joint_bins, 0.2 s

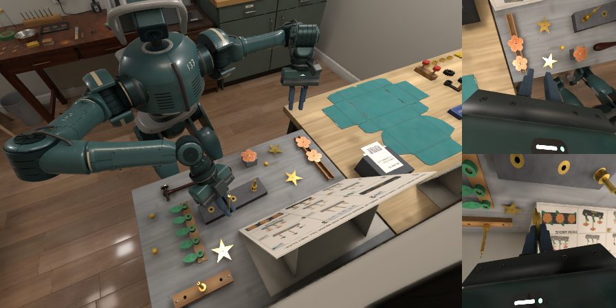R joints 115 36 -112 108 -104 60 -114, 542 -113 115, 54 11 -83, -19 98 1, 7. L joints 98 71 -70 116 -78 92 9, 420 273 192, 27 -23 -93, -63 -77 0, 22. Torso joints 287. Base. Camera 749 -252 694, -49 36 -79, 62 78 -2

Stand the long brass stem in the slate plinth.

123 133 132 151 118 108 106 0 128 128 128 128 128 128 128 52 128 128 128 128
